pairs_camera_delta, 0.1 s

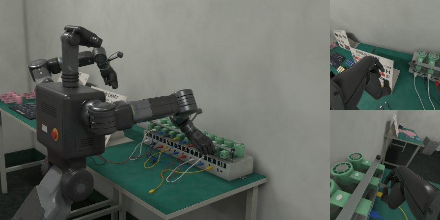R 207 205 1953, 36 82 44, 58 18 -80, 1, tips 14 35 106, 19 57 109, 7 45 63, -10 43 56, -22 41 51. L -261 -110 2272, 26 96 13, -4 14 -99, 13, tips 17 -27 107, 17 -67 108, 7 -43 74, -10 -40 66, -22 -40 59. Base. Camera 776, 1 -97 -25

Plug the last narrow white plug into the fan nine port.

R: position x=+7 y=-3 z=+5 rotation rx=-0.1 ry=+1.5 rz=+0.3 grip=-1 thumb thumb_x=+7 thumb_y=+22 thumb_z=-13 index index_x=+5 index_y=-22 index_z=-17 middle middle_x=+0 middle_y=+0 middle_z=+1 ring ring_x=+0 ring_y=+0 ring_z=+0 little little_x=+0 little_y=+0 little_z=+0 | L: position x=+1 y=+0 z=+1 rotation rx=-0.1 ry=+0.0 rz=+0.1 grip=+1 thumb thumb_x=+0 thumb_y=+0 thumb_z=+0 index index_x=+0 index_y=+0 index_z=+0 middle middle_x=+0 middle_y=+0 middle_z=+0 ring ring_x=+0 ring_y=+0 ring_z=+0 little little_x=+0 little_y=+0 little_z=+0 | base forward=+0 left=+0 turn_left=+0.0
